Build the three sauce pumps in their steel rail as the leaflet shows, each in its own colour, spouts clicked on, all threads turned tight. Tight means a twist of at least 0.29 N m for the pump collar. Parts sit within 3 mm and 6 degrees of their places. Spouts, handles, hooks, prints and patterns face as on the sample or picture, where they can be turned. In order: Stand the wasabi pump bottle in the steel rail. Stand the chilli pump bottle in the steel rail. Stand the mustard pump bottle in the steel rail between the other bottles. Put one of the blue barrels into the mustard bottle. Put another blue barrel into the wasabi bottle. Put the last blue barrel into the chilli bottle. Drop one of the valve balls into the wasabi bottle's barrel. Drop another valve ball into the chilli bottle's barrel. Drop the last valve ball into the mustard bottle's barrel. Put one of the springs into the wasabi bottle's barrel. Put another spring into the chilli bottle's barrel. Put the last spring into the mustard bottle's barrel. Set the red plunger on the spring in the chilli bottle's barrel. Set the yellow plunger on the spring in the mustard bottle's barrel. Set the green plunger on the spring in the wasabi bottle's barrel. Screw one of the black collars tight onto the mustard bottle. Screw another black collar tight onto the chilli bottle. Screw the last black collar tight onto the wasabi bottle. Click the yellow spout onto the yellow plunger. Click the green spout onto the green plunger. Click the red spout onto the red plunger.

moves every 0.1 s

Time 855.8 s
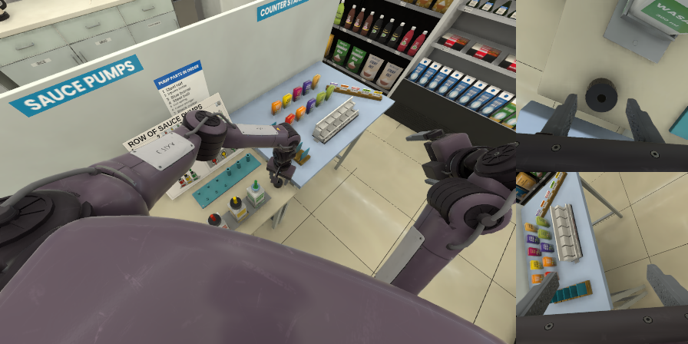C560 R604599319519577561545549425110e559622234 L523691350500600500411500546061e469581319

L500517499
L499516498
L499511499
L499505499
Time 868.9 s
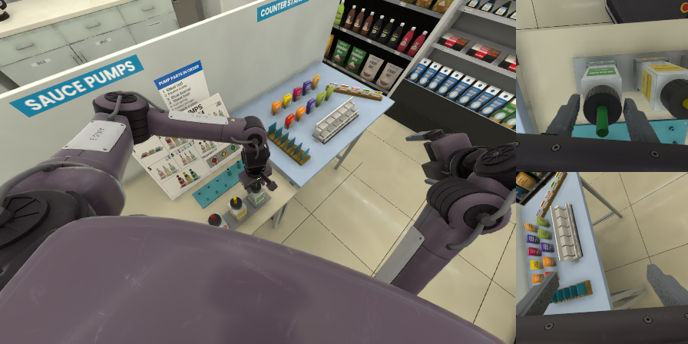C560 R604599320519577561545549425110e559622234 L498667330500600500417500445054e429572323

L499500499500447500500
L500500499500446500500e502502500
L500499499500447500500
L500499499500447500500e502502500
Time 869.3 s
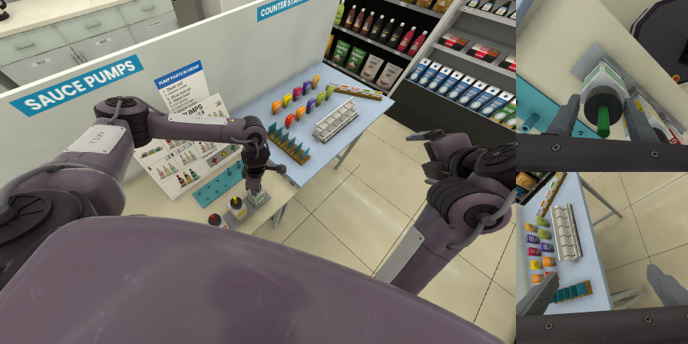C560 R604599320519577561545549425110e559622234 L498667330500600500493500400054e429574322

L499500498500446500500e503499501
L500499499500447500500
L500499499500447500500e503499501
L500500499500447500500e502497502
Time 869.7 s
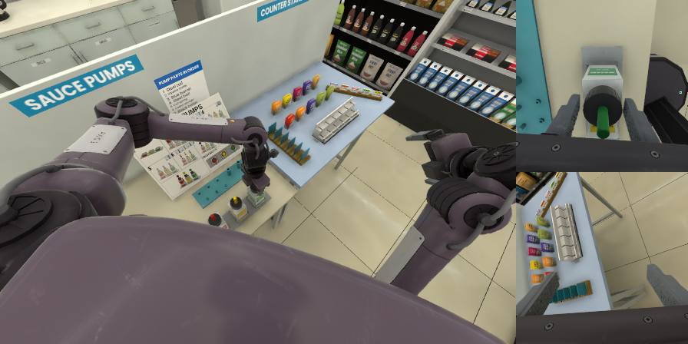C560 R604599320519577561545549425110e559622234 L498667330500600500569500427054e429574322

L500499500500447500500
L499499499500450500500
L499499499500469500500
L500500499500490500500
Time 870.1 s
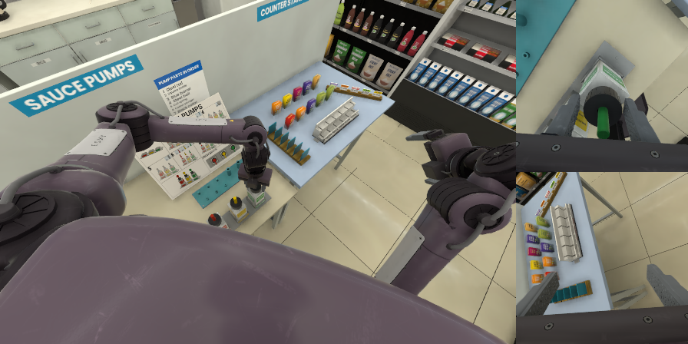C560 R604599320519577561545549425110e559622234 L498667330500600500597500477054e428576321

L500499499
L500499499
L500499499500500500484
L500499498
L500499497500504500500
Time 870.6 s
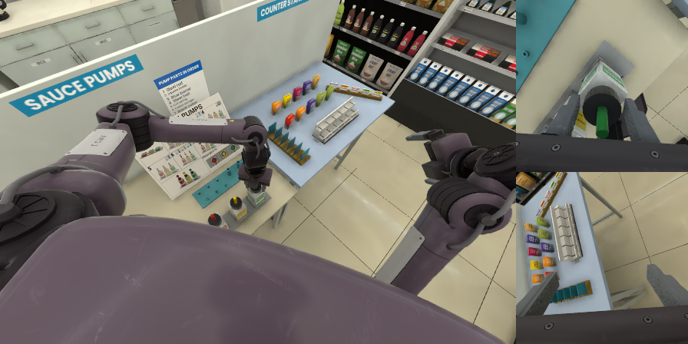C560 R604599320519577561545549425110e559622234 L498667329500600500597500477054e429576321

L500500498500523500500
L500500499500543500500e503492504
L500500499500552499500
L500500499500554500500
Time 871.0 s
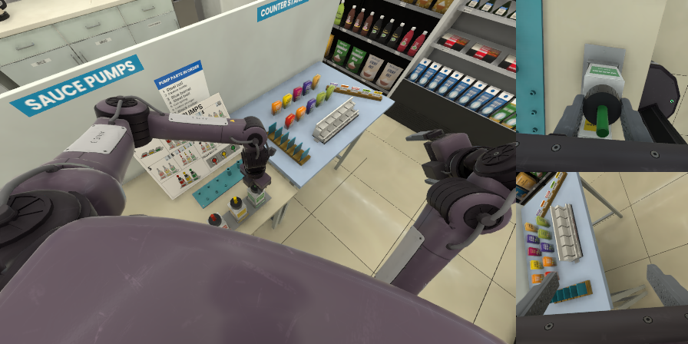C560 R604599320519577561545549425110e559622234 L498668329500600500563500423043e429574322

L501500499500554500494e506488506
L501500498500554500500
L501500498500554500500
L501500498500554499500
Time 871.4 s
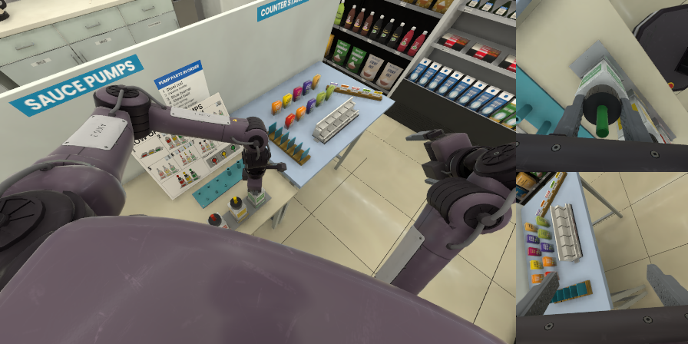C560 R604599320519577561545549425110e559622234 L498667329499600500486500401043e431569324

L501500498500554499500e505488504
L500500498500554500500
L500500498499554500500
L500500498499554500500
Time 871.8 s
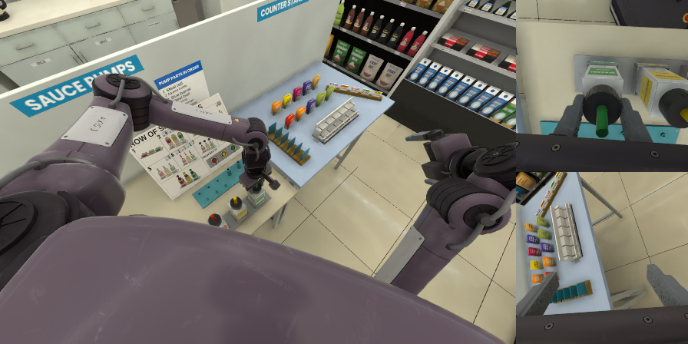C560 R604600320519577561545549425110e559622234 L498668329500600500417500444043e433564326

L500500498500554500500e508488504
L500500498500554500500
L500500498500554500500
L500500498500554500500e508487503
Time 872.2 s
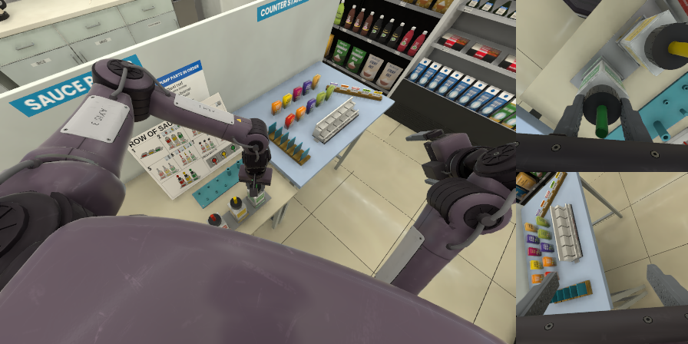C560 R604599320519577561545549425110e559622234 L498668329500600501403499523043e436558328

L500500498499554500500
L500500499499554500500
L500500499500554499500
L500500499500554499500e503494501
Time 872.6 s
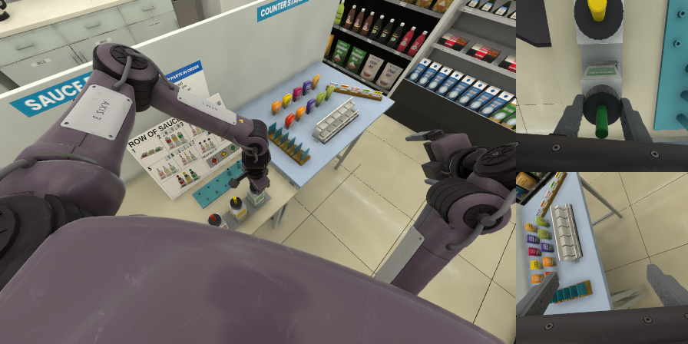C560 R604599320519577561545549425110e559622234 L498668329500600500451500587043e439553329

Re502500503 L500500499500554500500e500503500
L500500499500553500500e500502500
Re499498501 L500500499500553500500e500501500
L500500499500554500500e499502500
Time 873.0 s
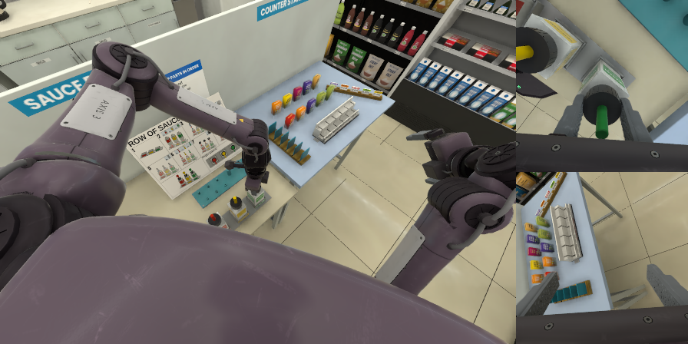C560 R604599320519577561545549425110e559623235 L498668329500600501531500595043e439553329

Re500498501 L500500499500554500500e500501500
L500500499500554500500
L500500499500554500500
L500500499500551500500
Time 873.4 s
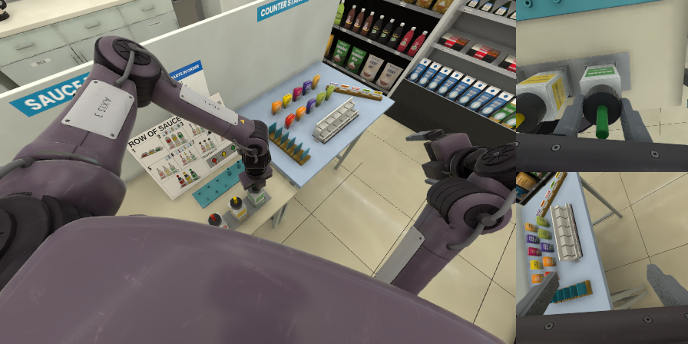C560 R604599320519577561545549425110e559622234 L498668329500600501586500551043e442550329

L500500499500531500500
L500500499499510500500
hold
L500500499500500499500
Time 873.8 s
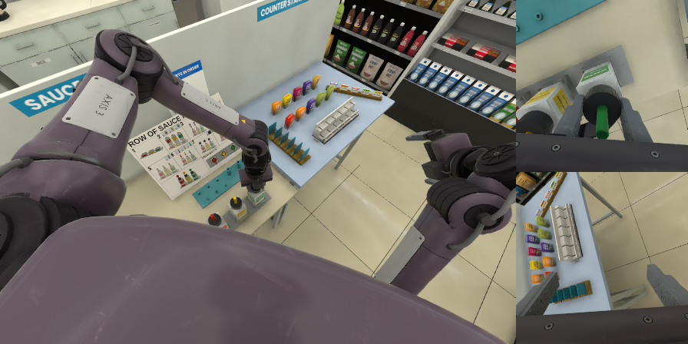C560 R604599320519577561545549425110e559622234 L498668329500600500597500525043e443548329

hold
hold
L500500499500500500511
hold
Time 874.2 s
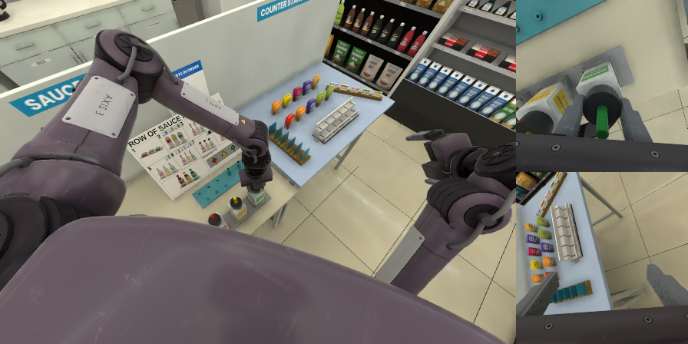C560 R604599320519577561545549425110e559622234 L498668329500600501597500524043e443548329

L500499499
hold
hold
hold
L499500499500496500500
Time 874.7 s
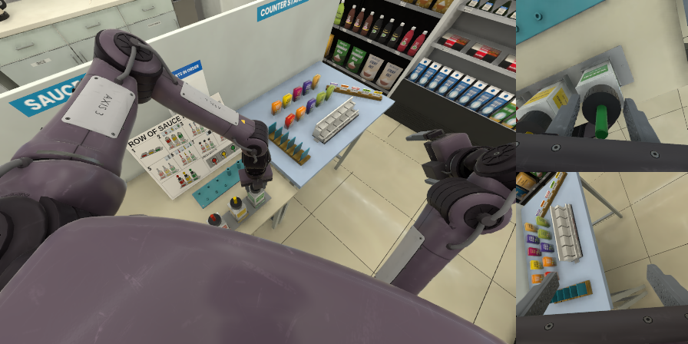C560 R604599320519577561545549425110e559622234 L498668329500600500597500525054e443548329

L500500499500477500500
L500499499500458500500
L499499499500450500500
L499500500500448500500
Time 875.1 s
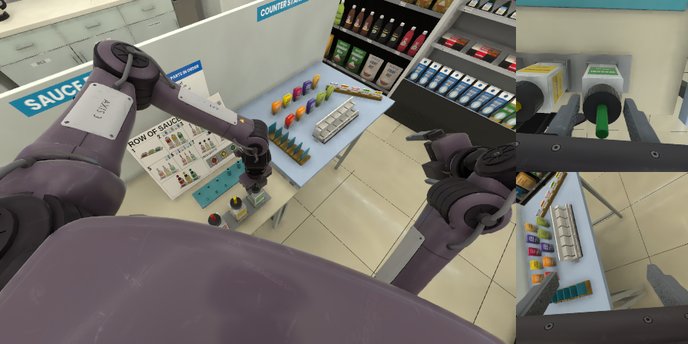C560 R604599320519577561545549425110e559622234 L498668329500600500571500571054e439553329

L499500499500447500500
L499499499500448500500e493511498
L500499499500448500500
L500500499501447500500
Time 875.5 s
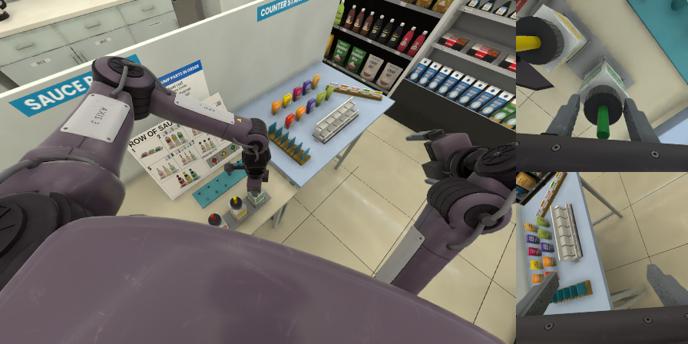C560 R604599320519577561545549425110e559622234 L498668329500600500498500600054e436558328

L500500499501448500500
L500499499500448500500
L499499499500448500500
L499500499500448500500
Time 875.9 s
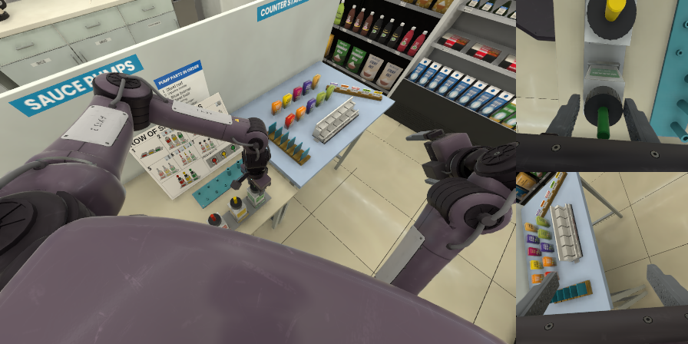C560 R604599320519577561545549425110e559622234 L498668329500600500427500568054e433564326

L500500499500448500500e497509497
L500499499501448500500
L500499499501448500500
L500500499500448500500
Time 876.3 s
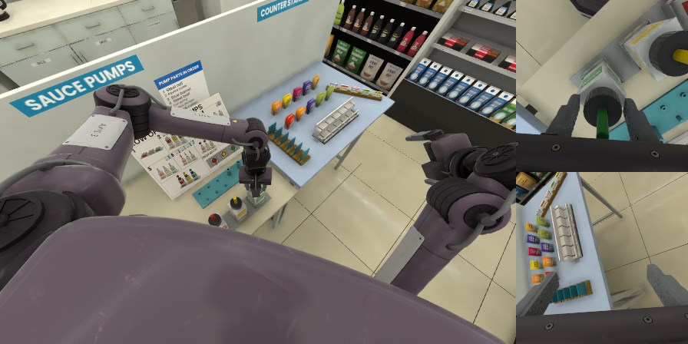C560 R604599320519577561545549425110e559622234 L498668329500600500400500504054e431569324

L500500499500448500500
L500499499500448500500e498508497
L499499499500448500500
L500499499500448500500
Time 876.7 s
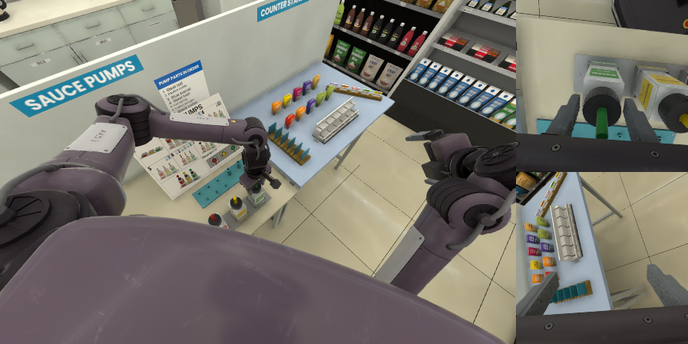C560 R604599320519577561545549425110e559622234 L498668329500600500435500424054e429574322

L500500499500448500500e500504499
L500500499500447500500e501499501
L500499499500448500500e501500500
L500499499500448500500e501498501
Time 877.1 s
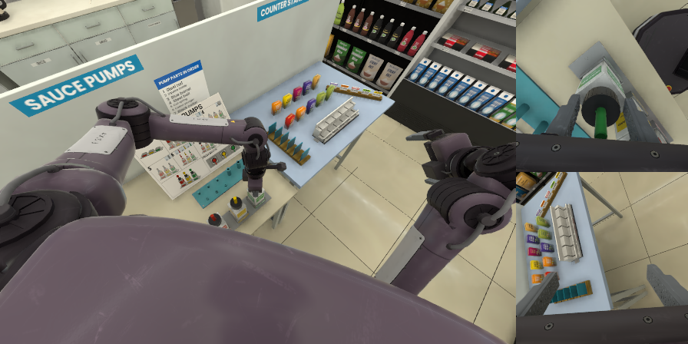C560 R604599320519577561545549425110e559622234 L498668329500600500509500400054e429575322

L499499499500447500500
L500499499500448500500e501499501
L500500499500448500500e502499501
L500499499500451500500
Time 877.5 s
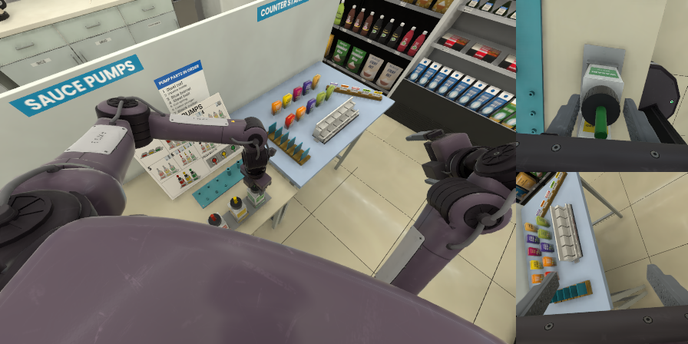C560 R604599320519577561545549425110e559622234 L498668329500600500571500430054e429574322

L499500498500470500500
L499499499500490500500
hold
hold
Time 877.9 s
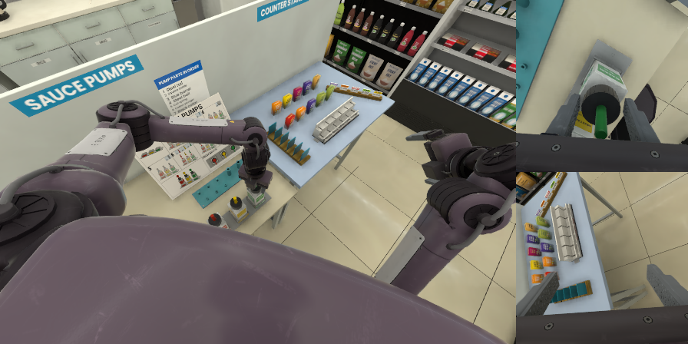C560 R604599320519577561545549425110e559622234 L498668329500600500592500461054e429576321

L499500500501500500484
L499500500501504500500
L499500499500523500500
L500499499500542500500e504490505
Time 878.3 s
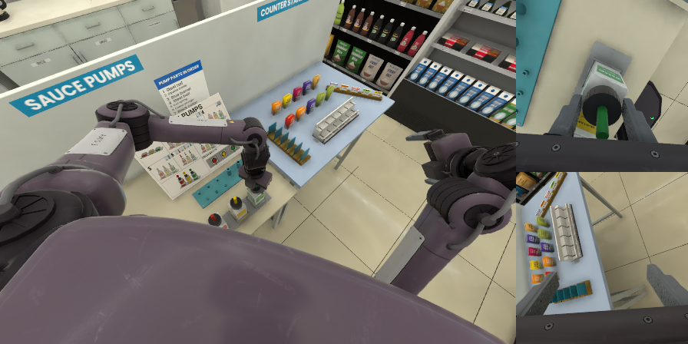C560 R604599320519577561545549425110e559622234 L498668329500600500585500447043e429575321

L500499499500550500500
L500499499500552500500
L500499499500552500495
L500499499500552500500e506489505
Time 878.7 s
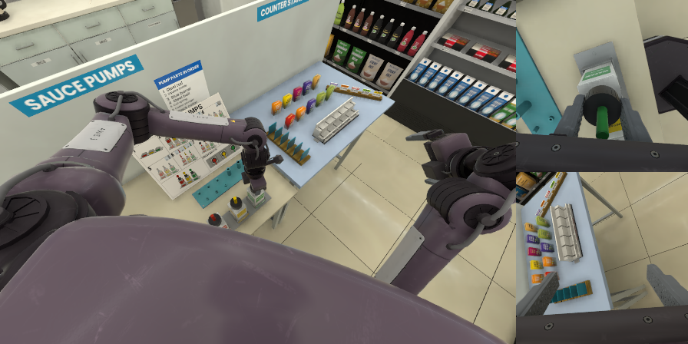C560 R604599320519577561545549425110e559622234 L498668329500600500523500403042e430571323

L500499499500552500500
L500499498500552500500
L500499498500552500500e507487505
L500499499500552500500
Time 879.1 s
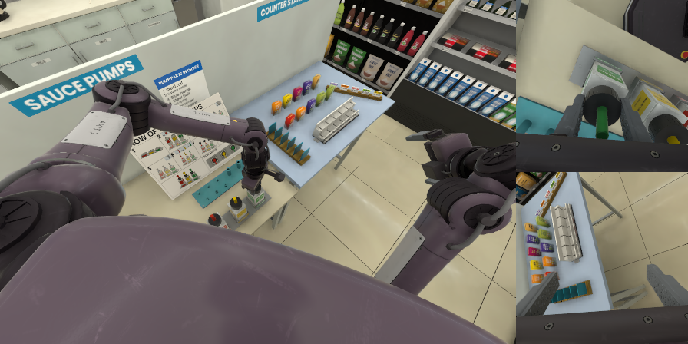C560 R604599320519577561545549425110e559622234 L498668329500600500446500416042e432566325

L500499499500552500500
L500499498500552500500
L500499499500552500500
L500499499500552500500e510486504
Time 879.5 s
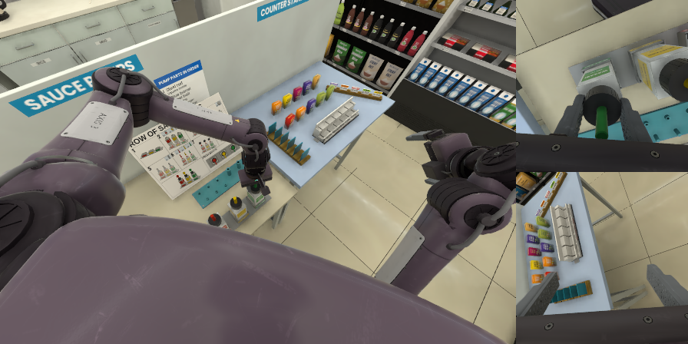C560 R604599319519577561545549425110e559622234 L498668329500600500402500480042e434561327

L500499499500552500500
L500499499500552500500
L500500498500552500500
L500500498500552500500
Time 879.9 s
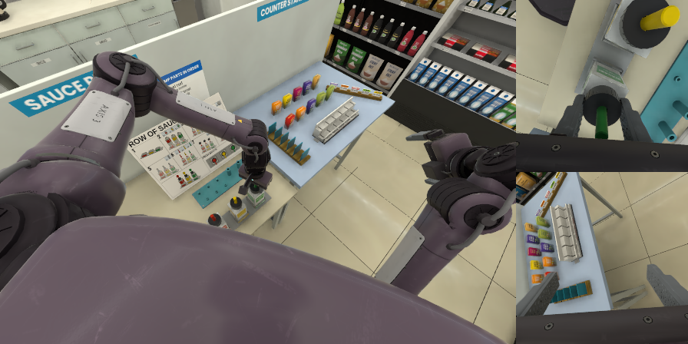C560 R604599319519577561545549425110e559622234 L498668329500600500412500548042e438555328

L499499499500552500500e503494501
L499500499500552500500
L499500499500552500500e501500500
L500500499500552500500e499503500
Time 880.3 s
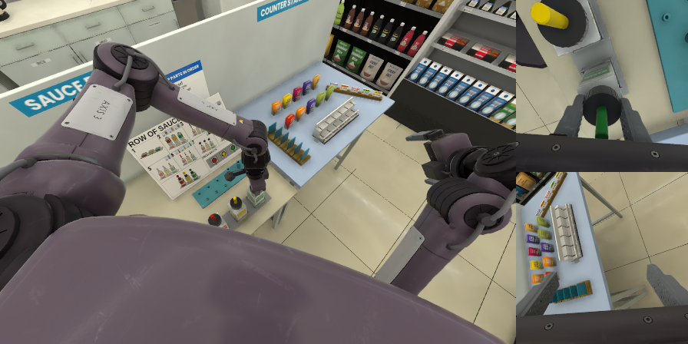C560 R604599319519577561545549425110e559622234 L498669329500600500473500596042e439553329

Re501500502 L500500499500552500500e501502500
L500499499500552500500e501502500
Re500498501 L500500499500552500500
L500499499500552500500e506492501
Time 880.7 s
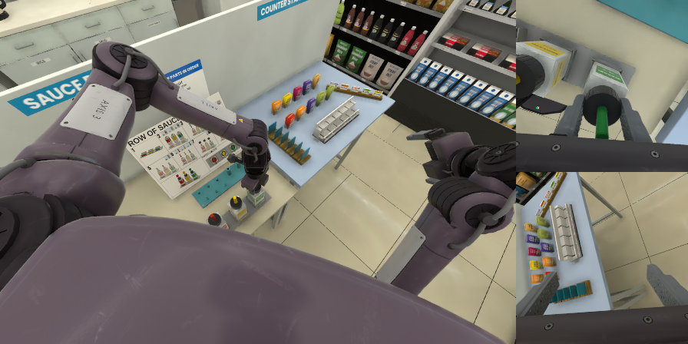C560 R604599319519577561545549425110e560622235 L498668329500600500558500581042e440552329

L500500499500552500500
L500500499500549500500
L499499499500530500500
L500499499500510500500
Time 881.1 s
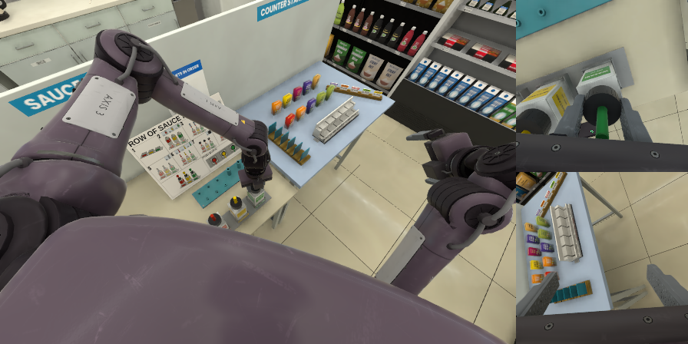C560 R604599320519577561545549425110e559622235 L498668329500600500596500529042e443548329

hold
hold
L500499499500500499511
hold
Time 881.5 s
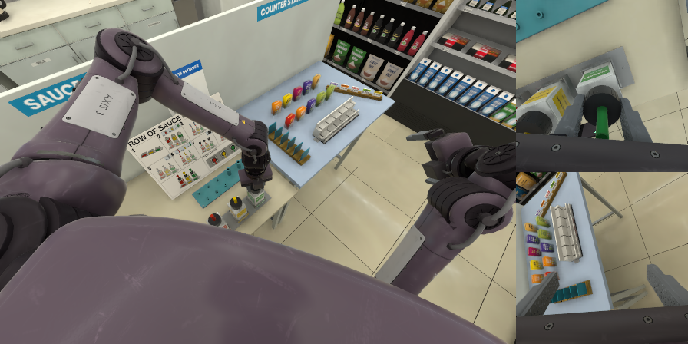C560 R604599319519577561545549425110e559622234 L498668329500600500596500527042e443548329

L499499499500500500500
hold
hold
hold
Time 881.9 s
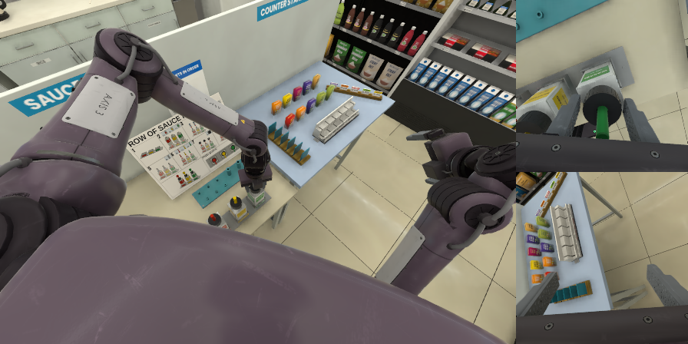C560 R604599320519577561545549425110e559622234 L498668329500600500596500527053e443548329

L500499499500488500500
L500499499500468500500
L500500499500454500500
L499500499500450500500
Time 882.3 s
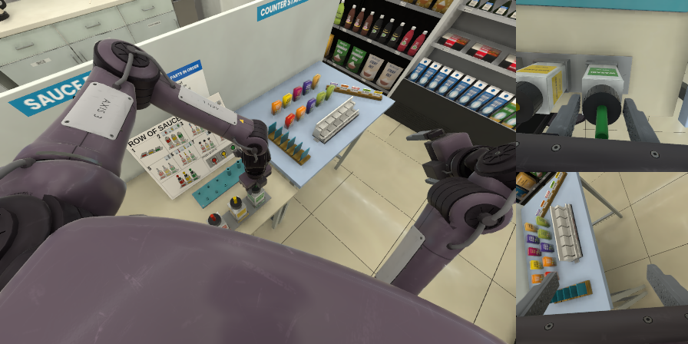C560 R604599320519577561545549425110e559622234 L498668329500600500570500571053e440551329

L499500499500449500500
L499500499500449500500
L499499499501450500500
L500499499501450500500
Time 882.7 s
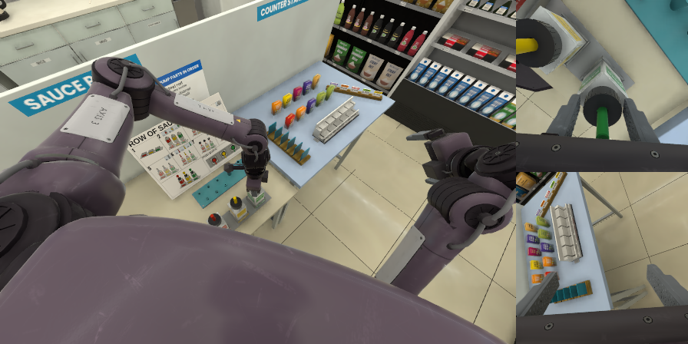C560 R604599320519577561545549425110e559622234 L498668329500600500500500600053e436558328

L500500499500449500500e497509498
L500500499500449500500
L500499499500450500500
L499499499500450500500
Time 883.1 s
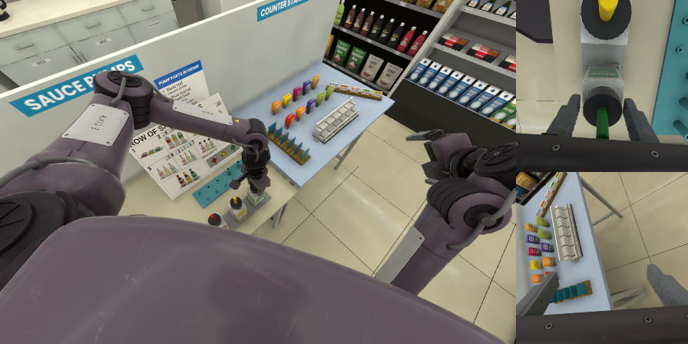C560 R604599320519577561545549425110e559622234 L498669329500600500429500571053e433563326

L500499499501449500500
L500500499500449500500
L500500499500450500500
L500499499500450500500
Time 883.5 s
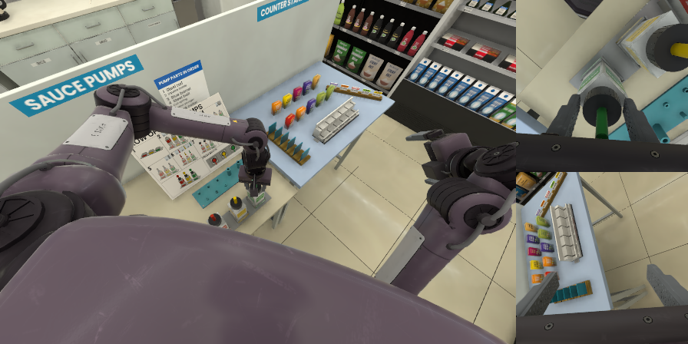C560 R604599320519577561545549425110e559622234 L498669329500600500400500501053e431569324

L500499499500449500500e497508497
L499500499500450500500
L500499499501450500500
L500499499501449500500
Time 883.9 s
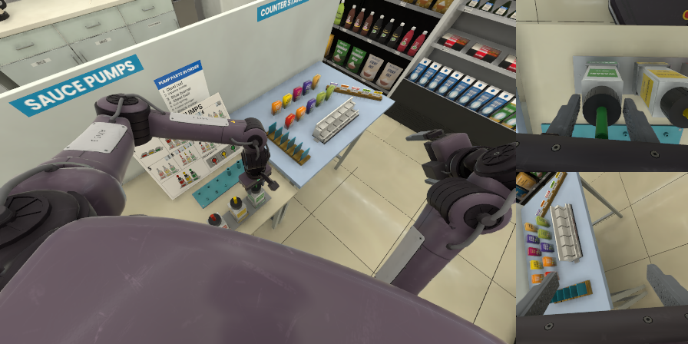C560 R604599320519577561545549425110e559622234 L498668329500600500428500430053e429573323

L500500499500449500500
L499500499500450500500e500507497
L499499499500450500500e501498501
L500499499500449500500
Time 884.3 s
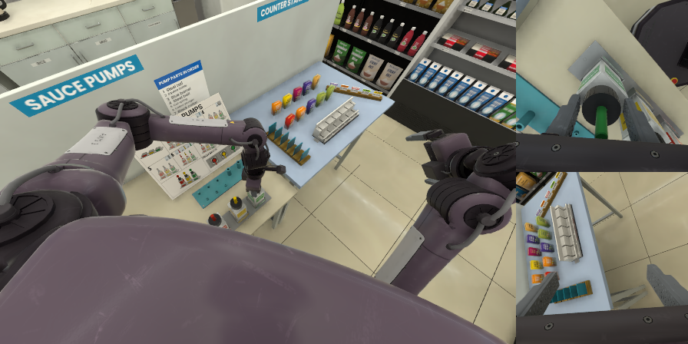C560 R604599320519577561545549425110e559622234 L498669329500600500488500401053e429575322

L500499499500449500500e501501500
L500500499500450500500e501499501
L500499499500450500500e501501500
L500500498500449500500e502499501
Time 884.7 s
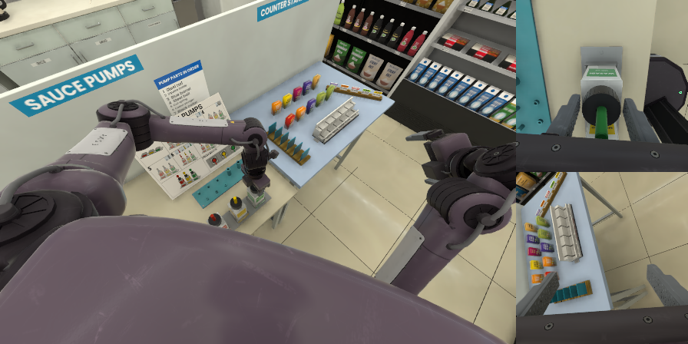C560 R604599320519577561545549425110e559622234 L498669329500600500569500427053e429576321

L499500499500461500500
L500499500500482500500
hold
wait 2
L499499498500500500480
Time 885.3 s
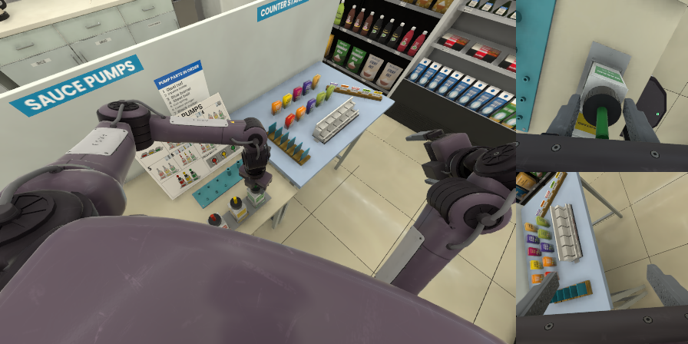C560 R604599320519577561545549425110e559622234 L498669329500600500585500447053e429576321

hold
hold
hold
hold
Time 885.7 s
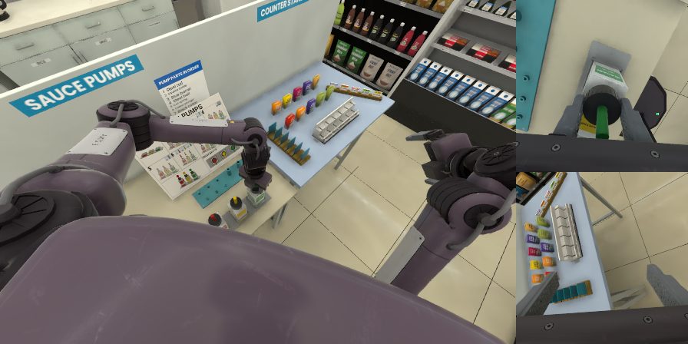C560 R604599320519577561545549425110e559622234 L498669329500600500585500447043e429576321

hold
L500500499500512500500e502495503
L500500499500534500500
L500500499500549500500
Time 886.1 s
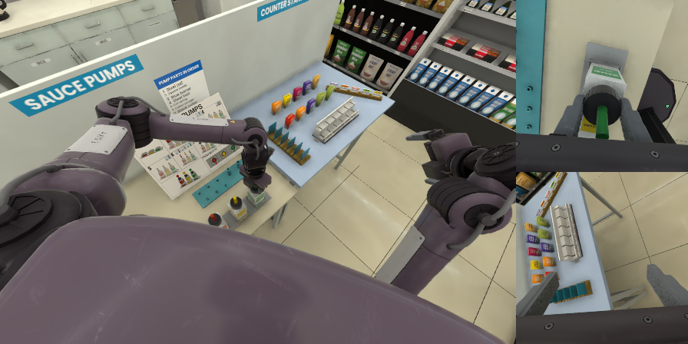C560 R604599320519577561545549425110e559622234 L498668329500600500576500435042e429574322

L500500498500553500500
L500500498500553500500e504488505
L500500498500553500500
L501500499500554500500
